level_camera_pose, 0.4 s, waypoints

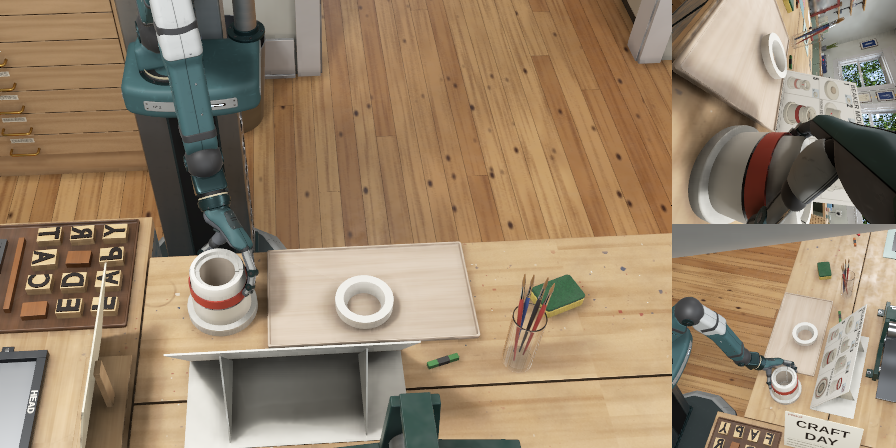R -222 1315 1006, -32 82 -48, 83 0 -55, 96, tips 16 -18 120, 22 109 122, 5 111 123. Camera 1409, 0 75 66, 100 0 0
R444829502468582452583500445096t500500500i500500500m500500500

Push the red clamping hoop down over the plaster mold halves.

R445830502468581451583500445096t500501500i500498500m500498500
